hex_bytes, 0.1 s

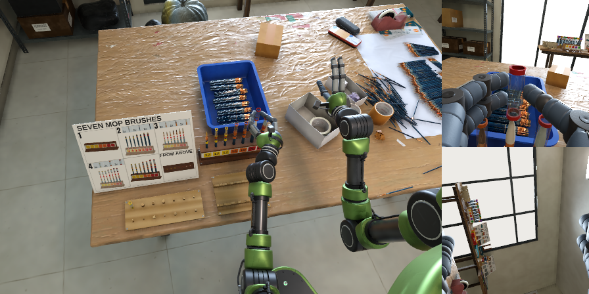R 393 752 763, -17 -26 95, 4 -97 -25, 126, tips 0 -75 146, 12 74 147, -12 74 147. L 166 884 677, -27 1 96, 96 0 27, 13, tips 0 16 145, 12 -14 147, -12 -14 147. Base. Camera 1912, 3 85 52, 100 -3 0

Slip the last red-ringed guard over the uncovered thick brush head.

80080080080080080000080080080080080080080080080079B800808800800800FFF800800800800800800800800800800800800
